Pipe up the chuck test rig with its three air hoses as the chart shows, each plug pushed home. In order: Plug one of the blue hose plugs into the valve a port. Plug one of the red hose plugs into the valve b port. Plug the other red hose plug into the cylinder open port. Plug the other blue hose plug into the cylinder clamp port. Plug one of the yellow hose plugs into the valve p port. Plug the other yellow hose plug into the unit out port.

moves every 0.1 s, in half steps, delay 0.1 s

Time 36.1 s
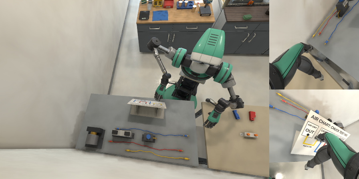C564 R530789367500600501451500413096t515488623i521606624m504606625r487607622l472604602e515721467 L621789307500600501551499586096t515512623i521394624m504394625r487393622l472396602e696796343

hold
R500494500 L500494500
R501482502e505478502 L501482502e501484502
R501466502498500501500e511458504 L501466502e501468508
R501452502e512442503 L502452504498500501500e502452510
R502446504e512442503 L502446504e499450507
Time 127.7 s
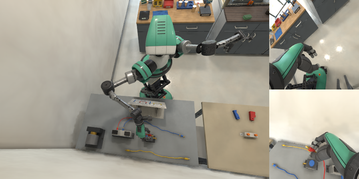C564 R494746272548587487473501404011t515531624i524557625m506557625r490543556l478542551e417720359 L689755463494595470482469407029t515475625i524431626m507431626r490460566l479461559e611689417

R409452530508524502500
R405458526508524506500
R403464522510526510500
R401470519513528511500
R399474517515530513500
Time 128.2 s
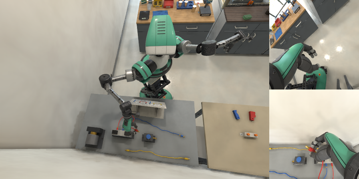C564 R470735279541590484452506412011t515531624i524557625m506557625r490543556l478542551e412717374 L689755463494595470482469407029t515475625i524431626m507431626r490460566l479461559e611689417

R399480515515530515500
R398486513517530515500
R398494511517532515500
R400500511517532515500
R402504510517532515500
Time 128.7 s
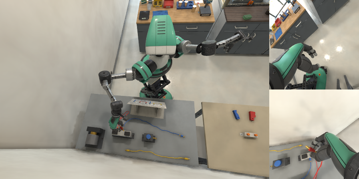C564 R446732283527595487432509428011t515531624i524557625m506557625r490543556l478542551e412712379 L689755463494595470482469407029t515475625i524431626m507431626r490460566l479461559e611689417

R404510512517532515500
R408518512517534513500
R411522514515534513500
R415528516513534513500
R417534518511534514500
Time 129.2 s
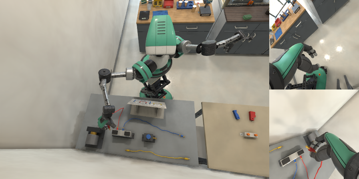C564 R418736287511599496411508455011t515531624i524557625m506557625r490543556l478542551e413708380 L689755463494595470482469407029t515475625i524431626m507431626r490460566l479461559e611689417

R419542520511536514500
R423548524509536512500e500500498
R425556525507536512500
R429562527505536514500
R433568529503534514500
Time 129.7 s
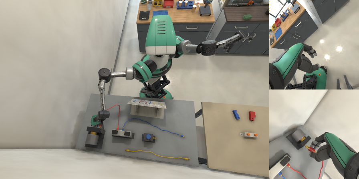C564 R397749293501600502401501487011t515531624i524557625m506557625r490543556l478542551e413706381 L689755463494595470482469407029t515475625i524431626m507431626r490460566l479461559e611689417

R437574533501532512500
R441578533501530512500
R445582533499528512500
R453586532497524512500
R459590532494520510500
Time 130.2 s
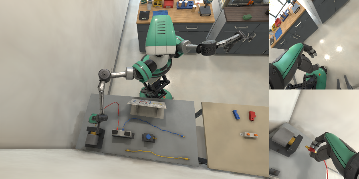C564 R381770301490599503402490515011t515531624i524557625m506557625r490543556l478542551e412707380 L689755463494595470482469407029t515475625i524431626m507431626r490460566l479461559e611689417

R465592530492514508500
R469594529490508506500
R473596529488504507500
R479596527486500505500
R485598527484494503500e494524506
